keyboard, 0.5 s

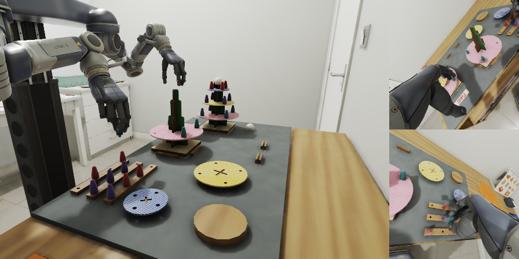R -209 186 621, 0 100 0, 69 0 -73, 11, tips 15 33 124, 24 60 125, 7 59 125, -10 41 64, -21 40 58. L -95 107 1023, 0 100 0, -74 0 68, 81, tips 15 1 124, 23 -95 125, 6 -95 125, -10 -41 66, -22 -39 59. Base. Camera 326, 0 30 95, 100 0 0

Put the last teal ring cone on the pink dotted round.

R> d59 r1 w100 k1 e13 x4 L> w1
